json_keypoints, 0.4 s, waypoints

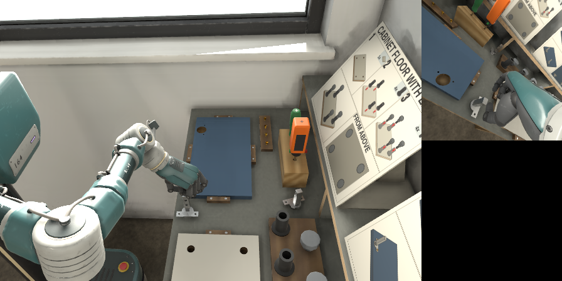R 497 33 96, 0 -9 -100, 100 2 0, 17, tips 17 25 107, 17 70 108, 6 43 75, -9 40 66, -21 39 60. Base. Camera 659 -519 851, -11 71 -70, 99 9 -6
{"arm": {"points": [497.1, 43.5, 215.3, 478.7, 32.7, 95.8, 515.5, 33.4, 95.7], "thumb": [17.2, 24.6, 106.6], "index": [17.3, 69.6, 108.0], "middle": [6.2, 43.3, 74.5], "ring": [-9.5, 40.3, 66.2], "little": [-21.1, 38.6, 59.8]}, "base": [0.0, 0.0, 0.000]}

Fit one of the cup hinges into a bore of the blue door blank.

{"arm": {"points": [491.7, 42.7, 215.5, 473.3, 31.7, 96.0, 510.2, 33.0, 95.9], "thumb": [16.9, 23.9, 107.0], "index": [17.3, 69.7, 108.0], "middle": [6.1, 43.3, 74.9], "little": [-20.9, 38.5, 59.7]}}
